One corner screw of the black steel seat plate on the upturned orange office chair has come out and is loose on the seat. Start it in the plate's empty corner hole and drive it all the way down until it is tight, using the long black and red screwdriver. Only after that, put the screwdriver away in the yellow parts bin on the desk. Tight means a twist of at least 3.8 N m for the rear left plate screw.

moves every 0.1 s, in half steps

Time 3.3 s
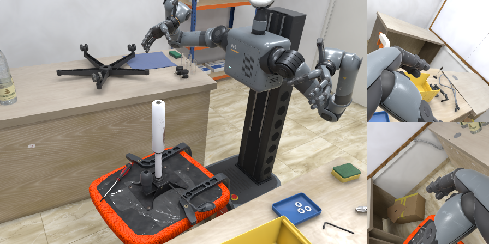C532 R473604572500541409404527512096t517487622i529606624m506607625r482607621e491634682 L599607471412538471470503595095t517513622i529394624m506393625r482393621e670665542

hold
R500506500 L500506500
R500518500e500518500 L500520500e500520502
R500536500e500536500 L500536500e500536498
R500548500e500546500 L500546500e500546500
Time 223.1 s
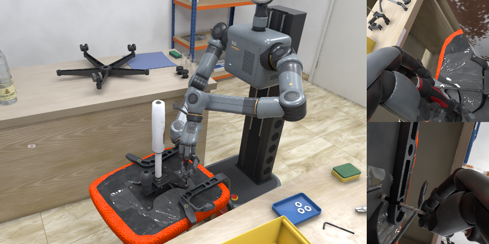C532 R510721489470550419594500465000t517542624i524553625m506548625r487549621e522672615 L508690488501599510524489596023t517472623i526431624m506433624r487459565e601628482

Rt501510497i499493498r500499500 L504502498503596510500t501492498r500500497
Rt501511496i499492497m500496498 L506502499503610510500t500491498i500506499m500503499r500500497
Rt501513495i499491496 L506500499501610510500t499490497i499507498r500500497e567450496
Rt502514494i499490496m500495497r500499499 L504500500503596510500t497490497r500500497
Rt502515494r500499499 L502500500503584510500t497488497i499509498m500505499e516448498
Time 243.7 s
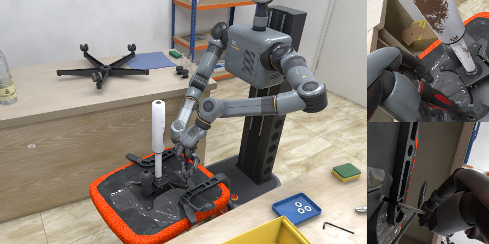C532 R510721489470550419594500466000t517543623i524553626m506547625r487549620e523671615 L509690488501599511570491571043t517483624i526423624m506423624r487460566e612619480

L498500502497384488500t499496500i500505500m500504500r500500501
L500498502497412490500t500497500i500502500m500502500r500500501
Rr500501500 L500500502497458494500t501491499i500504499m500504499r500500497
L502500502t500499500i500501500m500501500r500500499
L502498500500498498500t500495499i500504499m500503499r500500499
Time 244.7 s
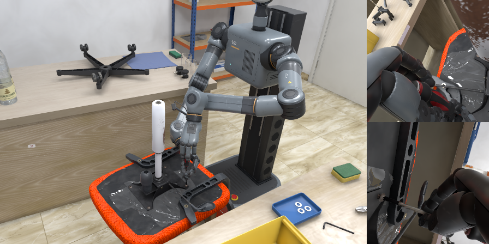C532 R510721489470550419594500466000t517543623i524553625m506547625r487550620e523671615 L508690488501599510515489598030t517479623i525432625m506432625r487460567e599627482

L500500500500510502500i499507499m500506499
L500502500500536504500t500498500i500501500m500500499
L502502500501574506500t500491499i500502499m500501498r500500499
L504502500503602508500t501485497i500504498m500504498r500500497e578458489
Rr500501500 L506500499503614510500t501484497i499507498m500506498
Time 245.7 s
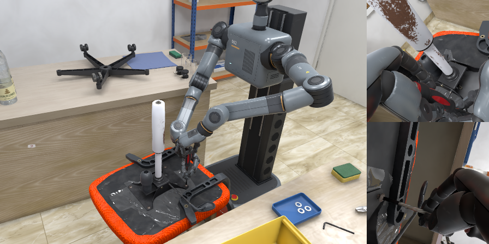C532 R510721488470550419594500466000t517543623i524553625m506547625r487552620e523671614 L509690488501600510600498508021t521476623i525437624m506439624r487460561e617612480

Rt500508497i499492497 L500500496501566506500r500499497
Rt501510496i499490496m500497498 L500500498501564506500e472500499
Rt501511496i499489496m500496498 L500500500502570504500t493486496r500499498
Rt501512495i499488496 L500500502501578506500
Rt501514494i499488495m500495497 L500500502503584506500r500499499e447536502
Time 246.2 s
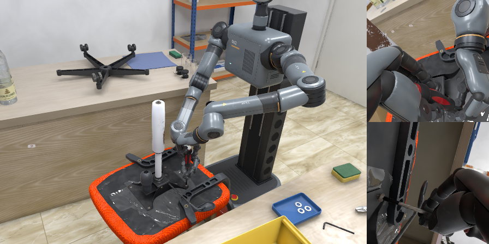C532 R510721488470550419594500465000t518544623i524554626m506547625r487552620e523671614 L509690488501600509585504447021t520476623i525438624m506439624r487459558e610614480

L500500502503596506500
L500500502501610508500
L500500502501614508500e390534525
L500500500501616508500t493486496r500499499
L500500500501616508500
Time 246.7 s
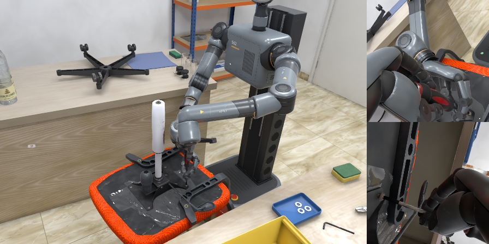C532 R510721488470550419594500465000t517545623i524554625m506547624r487552620e523671614 L509690488500599510504510401021t519476623i525437625m506439624r486458557e587623484

L500500502501606508500t495490498i500506498m500503499e404506545
L500498502500570504500t499497500i500502500m500501500r500501501
L500498500498530500500t501501500i500499500m500499500
L502500498498506500500t501501500i500499500
L502500500498486498500t501502500i500499500m500498500
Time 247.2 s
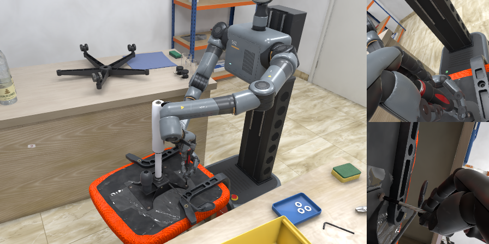C532 R510721488470550419594500465000t517545623i524554625m506547624r487552620e523671614 L509690488501599511454510412024t519477624i525434625m506438624r487458557e573624491

L500500502499444494500t500503500i500499500m500497500
L498500500499406492500t500506500i501493499m500491500r500500502e579496463
L500500498499388490500t499508500i501487499m500485500r500501505
L502500498499384490500t498504500i501487499m500485500r500502506e611474461
Rt501511496i499489496m500496498 L502500502499384492500t498501500i501493500m500493500r500501506
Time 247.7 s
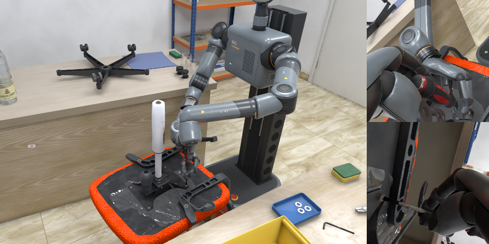C532 R510721488470550419594500466000t517545623i524554625m506547624r487552620e523672615 L509691488502600509533508406045t518485624i526423624m506423624r487459561e593621482

Rt501506498i499492498m500498499 L500498502499388492500i500499500m500500501r500501505
Rt500504499i499493498r500501500 L500496502501402494500i500502500m500503500r500500503
L500498502500418496500i500503500e549450496
Rt500506498 L500500500499426494500
L500498500498432496500
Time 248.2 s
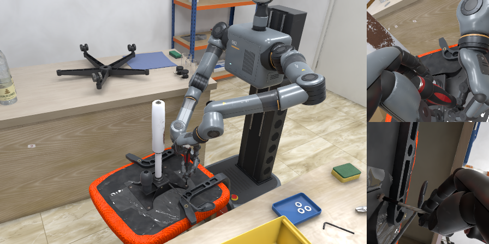C532 R510721489470550419594500466000t517543623i524553626m506547625r487553620e523671615 L509690488503600510594501465044t517484624i526423624m506423624r487460566e611609480

L502500504500438496500
L499498506500440496500
L499500506498440496500e524532499
Re498500500 L500500504498430496500e524562501
Rr500501500 L500502500499418494500e508568503
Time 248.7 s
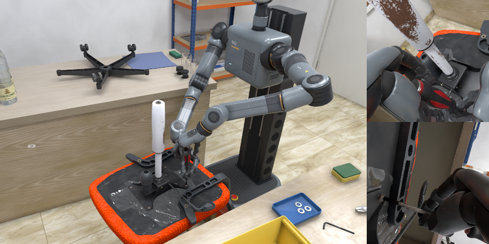C532 R510721489470550419594500466000t517543623i524553626m506547625r487553620e523671615 L509690489502599511597495523043t517484624i526423624m506423624r487460566e617613480

Re500500500 L498500500497408494500t500499500
L498500502497398492500t500494499i500502500m500503499
L498500502497388490500t500496500i500504500m500504500e431542504
L496498502497384490500i500501500m500501500
L498498502497406490500t500493499i500503500m500503500r500500499
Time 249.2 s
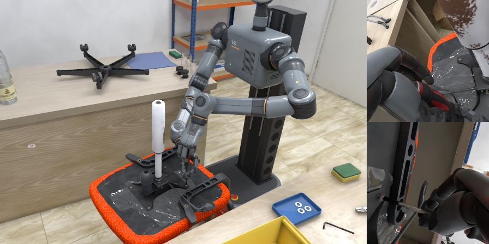C532 R510721489470550419594500465000t517543623i524553626m506547625r487554620e523671615 L508690488500599511536490593037t517480624i526426624m506426624r487460566e605627481

L500498502499450492500t501487498i500506500m500506499r500500497
L502500502t501485497i499508499m500508498
Lt500503501i500500501m500500501r500500502
Rt501509497i499492497 Lt500508501m500497501r500500503
Rt501510496i499491496m500497498 Lt500509501i500496500m500496501
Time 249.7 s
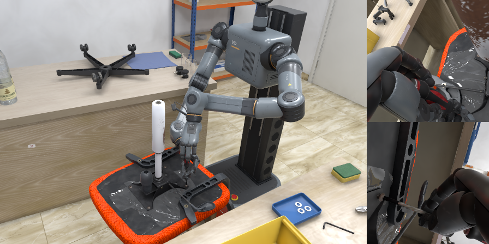C532 R510721488470550419594500466000t517543623i524553626m506547625r487554620e523671614 L508690488501599510514489598030t517476623i526429625m506429624r487460566e599629483

Rt500508497i499492497m500498499 Lt500501501i500503500m500502501
Rt500506498i499493498 L500500498500502500500t500491500i499507499m500508500
L501500494500504500500i499509500m500509500
L501500494500508502500t500494499i500501500m500501499r500500499
Rt500507498i499491497 L500500498500516502500t500491497i500501499m500501498r500500497
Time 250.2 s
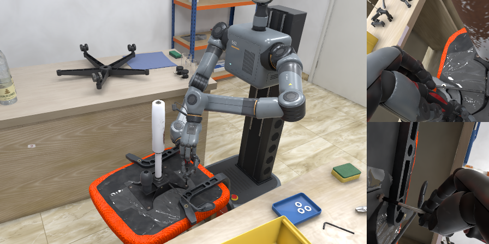C532 R510721488470550419594500466000t517543623i524554626m506547625r487554620e523671614 L508690487501599510517490598023t517474624i525435625m506433625r487460567e600629482

Rt501509496i499490496m500497498 L502500502500550504500t501486496i500502498m500504497
Rt501511496i499489496 L502500502501588508500i500504498m500506497r500500497e574462487
Rt501512495m500496498 L504500500503608510500t500487497i500506499m500509498r500500497
Rt501513495i499488495 L506500501503614510500t498489497r500500497
Rt501514495 L504500502503604512500t495489497m500508498r500500497e551452498
